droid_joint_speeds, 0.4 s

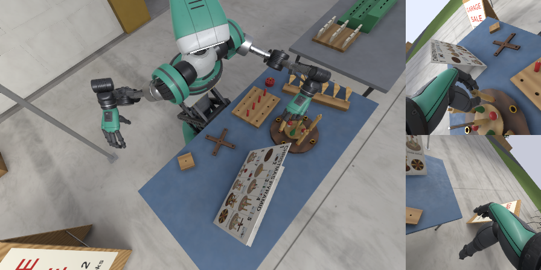R joints -52 30 130 137 -87 110 -155, 111 -508 1075, 0 0 -100, 67 -74 0, 96, tips 15 -12 123, 21 106 124, 4 106 125, -13 107 122, -28 104 102. L joints 73 27 -37 84 85 -98 -44, 552 95 946, -1 0 -100, -2 100 0, 14, tips 16 -30 124, 23 -60 125, 7 -58 125, -10 -43 56, -22 -42 51. Torso joints 180. Base. Camera 686 -471 1744, -41 24 -88, 70 70 -13

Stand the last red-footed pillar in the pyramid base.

[0.00, 0.00, 0.00, 0.00, 0.00, 0.00, 0.00, 0.00, 0.000, 0.000, 0.000, 0.000, 0.000, 0.000, 0.000, 0.000, 0.000, 0.000, 0.000, 0.000, 0.000, 0.000, 0.000, 0.00, -0.01, 0.00, -0.01, -0.01, 0.00, -0.01, 1.00, 0.000, 0.000, 0.000, 0.000, 0.000, 0.000, 0.000, 0.000, 0.000, 0.000, 0.000, 0.000, 0.000, 0.000, 0.000, 0.000, 0.000, 0.000, 0.000]
